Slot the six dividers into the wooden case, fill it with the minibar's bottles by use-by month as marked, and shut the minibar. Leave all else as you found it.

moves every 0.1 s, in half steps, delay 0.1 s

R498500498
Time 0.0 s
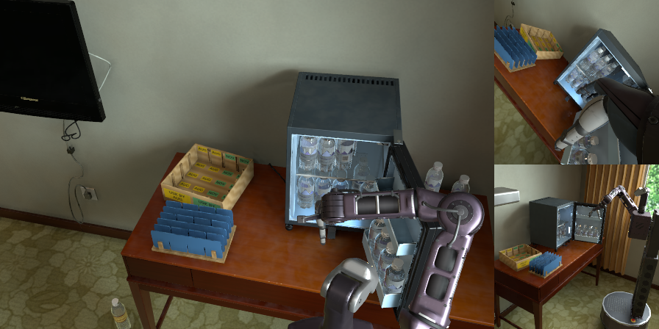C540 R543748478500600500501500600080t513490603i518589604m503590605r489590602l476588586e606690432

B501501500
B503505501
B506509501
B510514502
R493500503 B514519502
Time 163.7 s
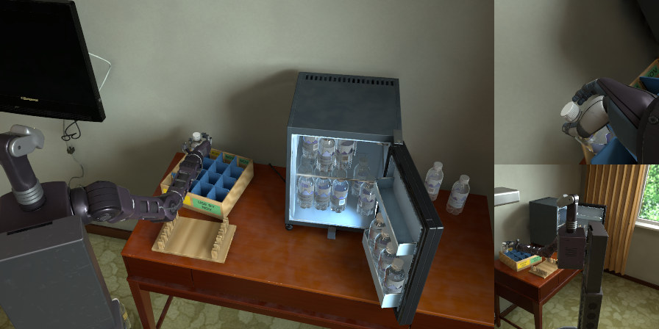C540 R442809657459511591591500541043t512512604i519566605m505568605r491534551l482533546e421795544

R499500496m500498500r500500502
R499494492
R502484486r500500502l500500502
R505474481r500500502
R508462475
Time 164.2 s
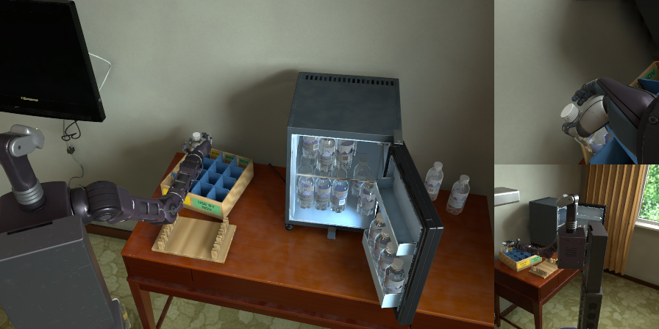C540 R443806654459511591591500541041t513512604i520566605m505567605r492534555l482533550e421797541

R516448464r500500501
R525432449
R537430435500504500500e527518448
R549444423500510500500e528516442
R561456415502512500500e529514438
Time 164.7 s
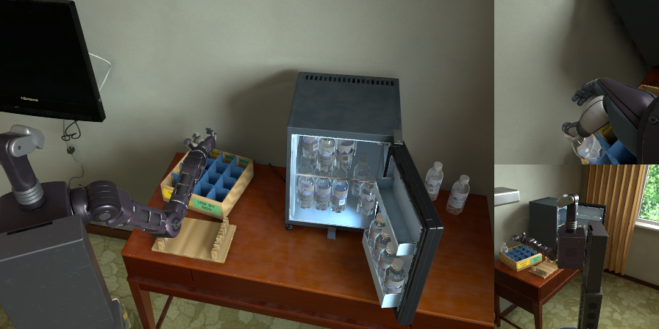C540 R452792641463512592593500538041t513512604i520566605m505567605r492533555l482533550e426802529

R563462413502512500500e527512438
R563464413502512500500e529508438
R565466414502512500500
R565466414502514500500
R566466412502514500500
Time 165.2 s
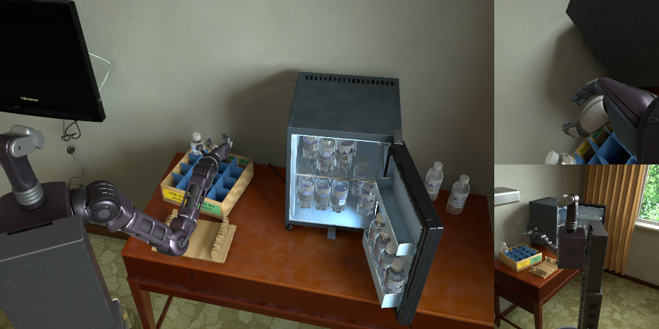C540 R469783618473511596596500527041t513512604i520566605m505567605r492533555l482533550e433804513

R563466415502512500500
R565464414500512500500
R565464414500514500500
R565466414502514500500e528480442
R565466416502514500500e528476440
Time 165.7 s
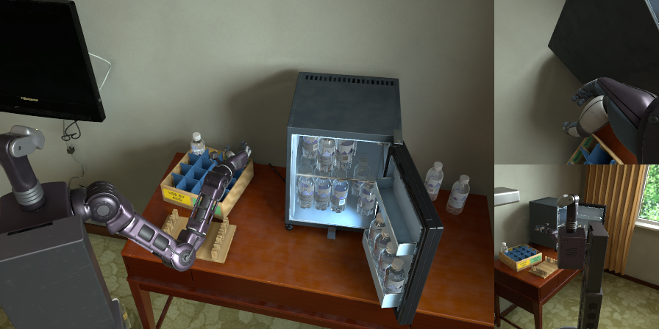C540 R487774596485510598599501515041t513512604i520566605m505567605r492534555l482533550e439801497

R565464416500514498500
R565466416500514498500
R563466415502512500500
R563466415502512500500
R563466415500514500500
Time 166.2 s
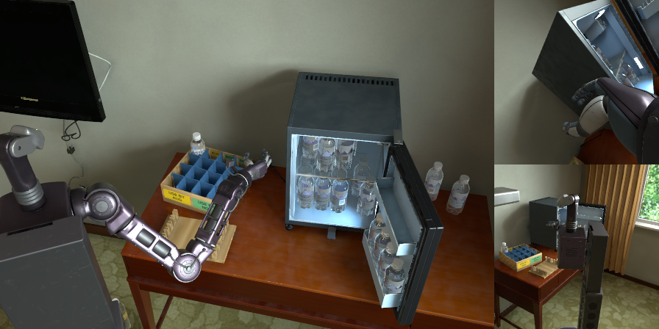C540 R507764571497509600600500503041t513512604i520566605m505567605r492533555l482533550e445794483

R563466415500514500500
R563466417500514500500e518462452
R565464416502514500500
R565464416502514498500
R563466417500514498500
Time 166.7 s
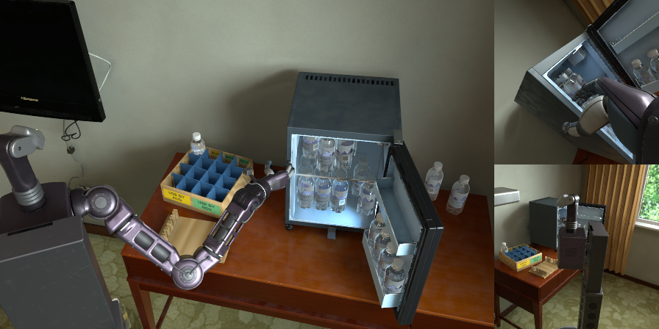C540 R523756551507509599600500492041t513512604i520566605m505567605r492533555l482533550e450784471

R563466417500514500500
R555470428500512500500e512474488
R540476446500510500500e508488501
R524486467e505494505
R508494487e504496503
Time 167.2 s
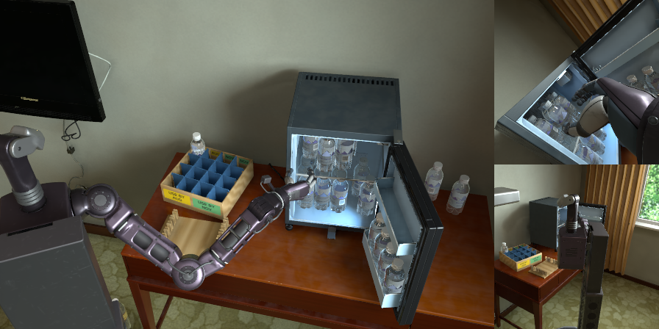C540 R536750534516509598599500484041t513512604i520566605m505567605r492533555l482533550e452778467

Re502498502
hold
hold
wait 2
R497498504
R497500508
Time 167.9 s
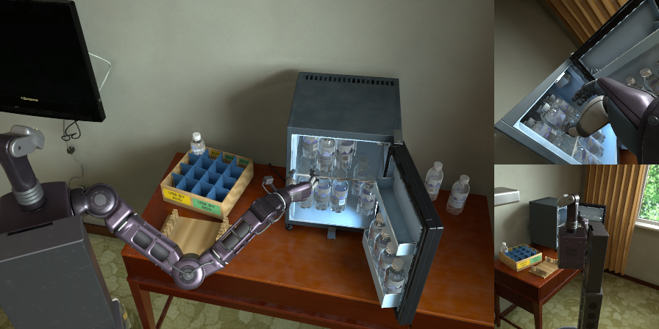C540 R536750534516509598599500483041t513512604i520566605m505567605r492533555l482533550e452778467

hold
hold
R496498501
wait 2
B497496502
B491487506
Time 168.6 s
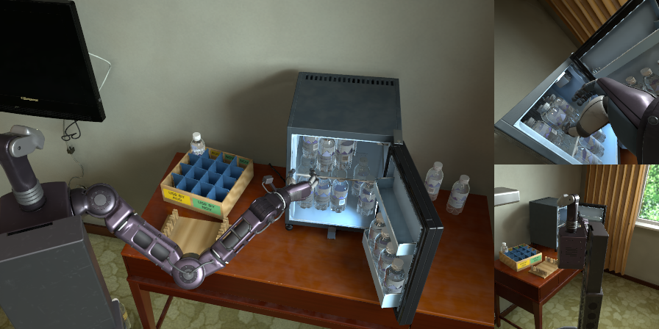C540 R536750535516509598599500484041t513512604i520566605m505567605r492533555l482533550e453778468

B482476511
B474465516
B469457520
B467454521
B468455520
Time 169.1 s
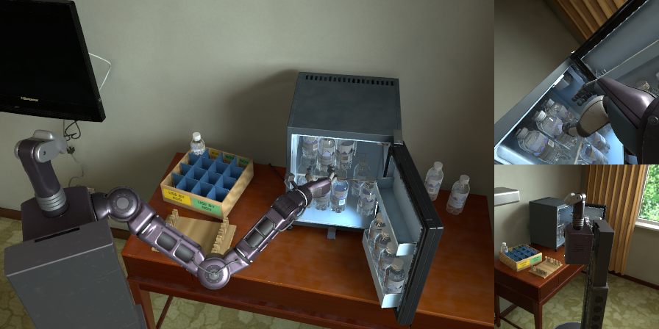C540 R556750539510509599599501490041t513512604i520566605m505567605r492533555l482533550e476778467

B471460518
B477468515
B484479510
B493491505
hold
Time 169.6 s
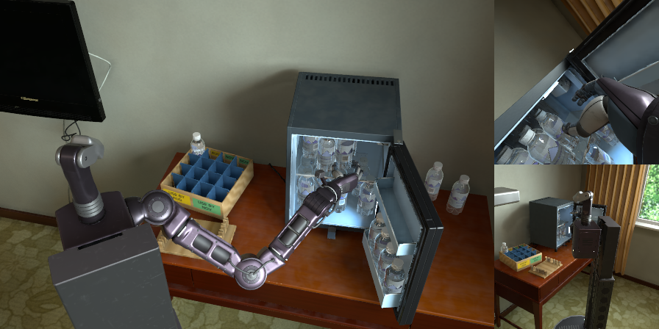C540 R570750542505509599600501495041t513512604i520566605m505567605r492533555l482533550e493778466

hold
hold
hold
hold
hold
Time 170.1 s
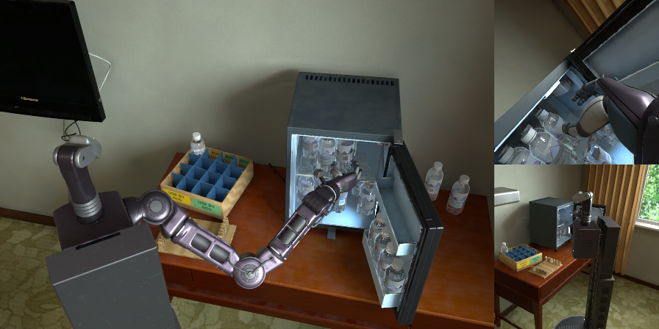C540 R569750542505509599600500495041t513512604i520566605m505567605r492533555l482533550e493778467

hold
hold
hold
R522500500498494500500e513490518
R542500505498488500500e526480539
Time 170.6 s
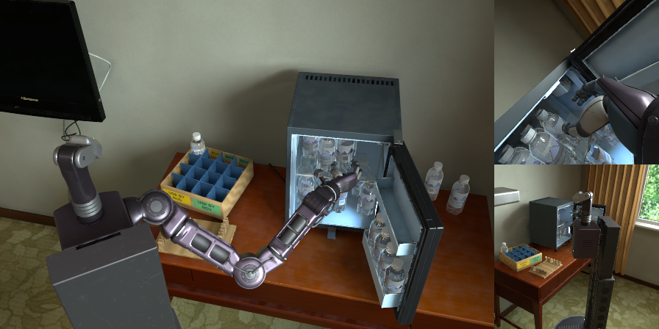C540 R572750542503509600600500497041t513512604i520566605m505567605r492533555l482533550e494777468

R544502528500488500500
R531502554500492498500
R516498574
R503496580
R497498581
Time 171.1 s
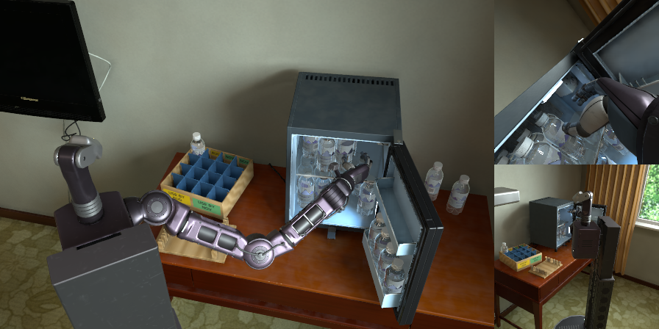C540 R578750558497509600600500503041t513512604i520566605m505567605r492534555l482533550e500772482

R495498578
R495498578
R495498578
R496498570
R496498558
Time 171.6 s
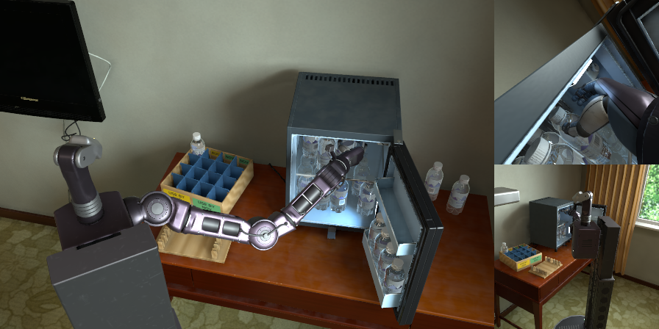C540 R578750576497509600600500503041t513512604i520566605m505567605r492534555l482533550e503768495

R494498546
R494498537
R496498524
hold
hold
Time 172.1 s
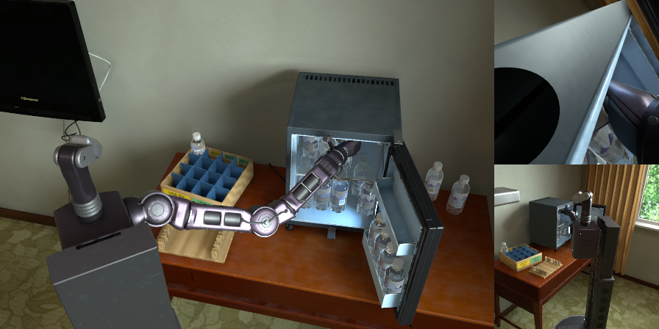C540 R578750584498509600600500502041t513512604i520566605m505567605r492534555l482533550e503765501

hold
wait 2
R494498499
hold
R494498499
hold
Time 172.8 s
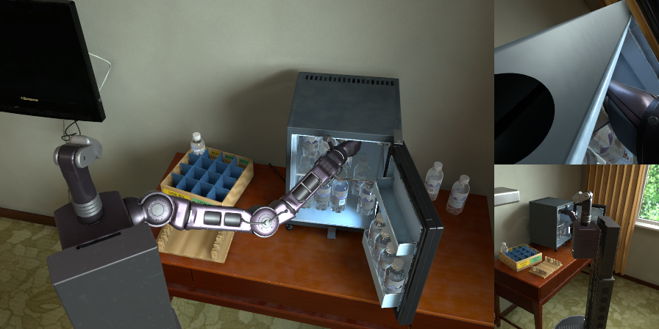C540 R578750584498509600600500502041t513512604i520566605m505567605r492534555l482533550e503766501

hold
Rt500505500i500495500m500495500
hold
Rt500505500i500494500m500495500
Rt500504500i500494500m500495500
Ri500494500m500495500
Rt500498500i500494500m500495500
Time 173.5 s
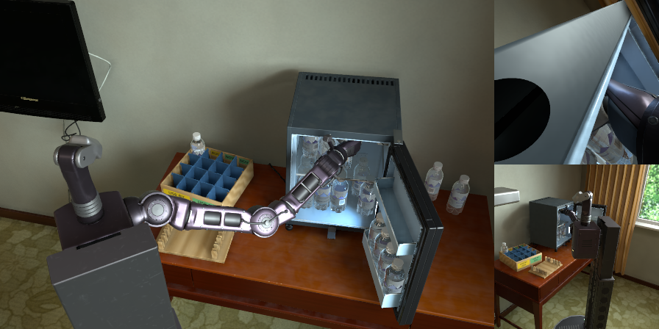C540 R578750584498509600600500502028t513518604i520558606m505558605r492534555l482533550e503766501

Ri500499499m500495500
Rm500495500
Rm500495500
Rt500505500i499497500m500499499
Rt501511499i499494500m500497498r500501499l500500499
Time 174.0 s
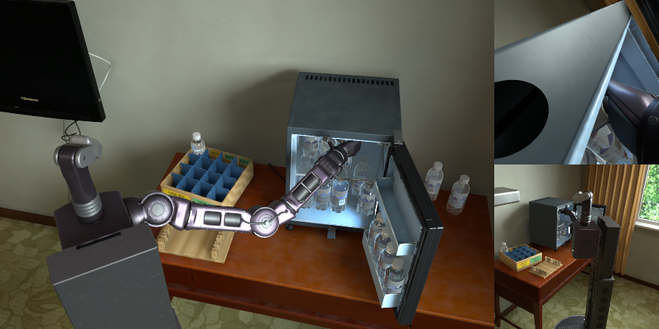C540 R578750584498509600600500502028t513515604i520557605m505554606r492534555l482533550e503766501

Rt501516497i499492499m500494497r500500497l501500498
R494498499t501513497i499493498
R498494486t501514497i499491497m499491497r500500498l501500498
R503488468r500500498l501500498
R509488449t501515497m500493497r500500498e503498472
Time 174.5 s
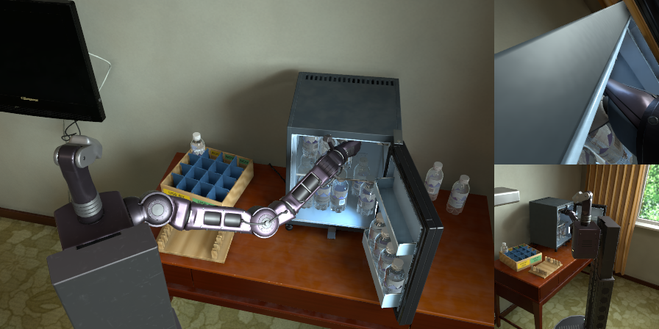C540 R579750581498510600600500502024t512517604i520555605m505553605r492534552l483533547e503766499

R511492437t502516496i499492498m500493497r500500498l500500498e502500466
R510494431t503519496i499491498m500492497r500500498l500500498
R506496428t503520495i499490498m499491497r500500498
R499494423t504521494i499490497m500491496r500501498l500501498
R490496417500500500500
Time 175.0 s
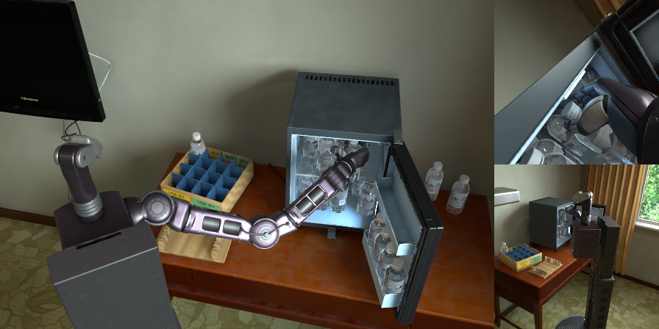C540 R582749563498510600600500502024t511517604i520555606m505553605r492534549l482533544e502768488

R481496408498500500500
R471496406496500499500
R445502428494506499500t504521495r500501499l500501499
R416512459496514499500
R392518494498518500500
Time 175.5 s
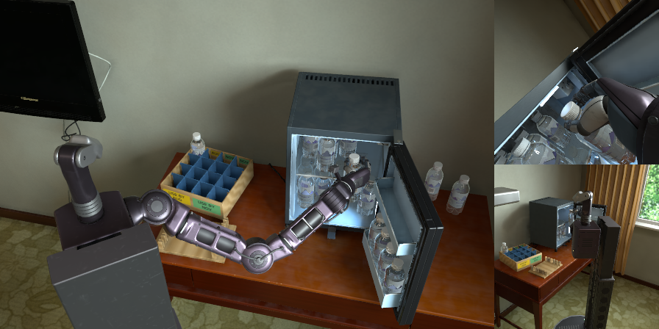C540 R574750543501513599600500499024t512517604i520555605m506553605r492535548l482534543e495777469

R382518515502516500500
R380518524504510501500
R384518525
R387518523502490498500
R389518522502478498500
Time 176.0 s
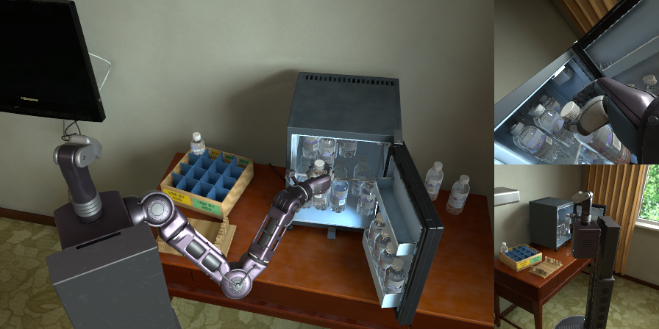C540 R546755546512512599599500488024t512517604i520554605m506553605r492535547l482535543e479795468

R389520522504470501500
R390520526502464500500
R392520537502462498500
R397520547502464498500
R405522561502468500500
